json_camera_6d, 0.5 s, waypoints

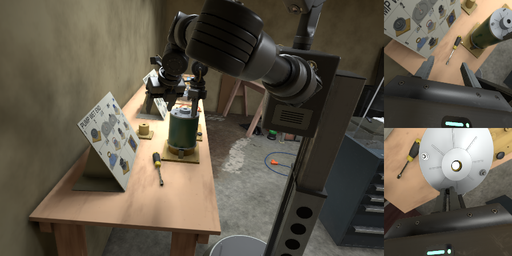R 9 -67 1079, -10 92 39, 30 -35 89, 10. L -111 -68 790, -33 60 73, 87 -10 47, 65. Base. Camera 575, 10 -92 -39
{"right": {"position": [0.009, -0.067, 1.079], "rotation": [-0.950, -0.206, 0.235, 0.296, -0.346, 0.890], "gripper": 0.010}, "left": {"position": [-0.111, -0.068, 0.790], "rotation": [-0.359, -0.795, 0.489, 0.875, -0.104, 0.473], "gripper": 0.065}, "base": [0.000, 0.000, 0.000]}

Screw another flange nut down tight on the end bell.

{"right": {"position": [0.009, -0.067, 1.079], "rotation": [-0.947, -0.209, 0.244, 0.304, -0.344, 0.888], "gripper": 0.025}, "left": {"position": [-0.111, -0.068, 0.790], "rotation": [-0.359, -0.795, 0.489, 0.875, -0.104, 0.473], "gripper": 0.065}, "base": [0.000, 0.000, 0.000]}
